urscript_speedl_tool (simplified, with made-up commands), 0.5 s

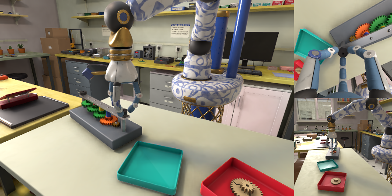R -70 216 472, 0 100 0, 19 0 98, 27, tips 0 -22 146, 19 11 146, -18 10 146. Camera 327, 0 36 93, 100 -1 0

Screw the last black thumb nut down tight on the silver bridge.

speedl(in_tool([0.000, -0.001, 0.000, 0.00, 0.00, -2.06]), a=5)
rq_move(198)
set_thumb([0.000, -0.003, 0.002])
set_index([0.004, 0.002, 0.002])
set_middle([-0.002, 0.002, 0.000])
